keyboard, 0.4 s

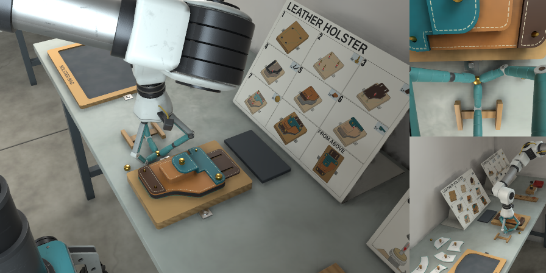R -111 725 768, 0 100 0, -100 0 2, 10, tips 0 -12 166, 9 5 167, -10 6 166. Base. Camera 704, 0 64 76, 100 0 0

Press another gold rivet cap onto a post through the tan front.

> r13 x10
